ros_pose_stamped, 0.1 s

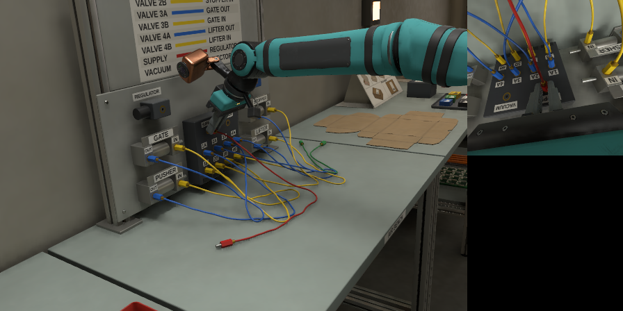R 853 370 179, 51 34 -79, -55 84 0, 12. Camera -236 702 472, 90 -31 -31, -35 -93 -7
pose: {position: {x: 0.8529, y: 0.3700, z: 0.1794}, orientation: {x: -0.270, y: 0.907, z: 0.093, w: 0.310}}
gripper: {position: 0.0120}

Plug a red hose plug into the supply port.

pose: {position: {x: 0.8541, y: 0.3711, z: 0.1786}, orientation: {x: -0.269, y: 0.905, z: 0.095, w: 0.315}}
gripper: {position: 0.0270}
